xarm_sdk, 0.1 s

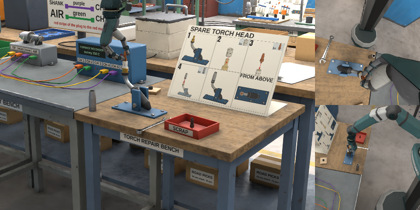R 603 -229 197, 44 -41 -80, -58 55 -60, 10, tips 14 32 124, 24 58 125, 6 56 125. Base. Camera -998 -1063 582, 87 38 -30, 40 -92 1
arm.set_servo_cartesian([602.6, -228.7, 196.7, -142.9, 0.0, -133.2])
arm.set_gripper_position(88)
arm.move_thumb(14.2, 32.0, 124.2)
arm.move_index(23.7, 57.8, 125.2)
arm.move_middle(6.2, 56.1, 125.5)
base.move(0.0, 0.0, 0.0)

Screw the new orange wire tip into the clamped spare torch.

arm.set_servo_cartesian([604.2, -228.6, 196.6, -142.9, 0.0, -162.7])
arm.set_gripper_position(0)
arm.move_thumb(17.2, 47.0, 120.2)
arm.move_index(22.6, 51.4, 123.4)
arm.move_middle(6.2, 48.1, 121.5)
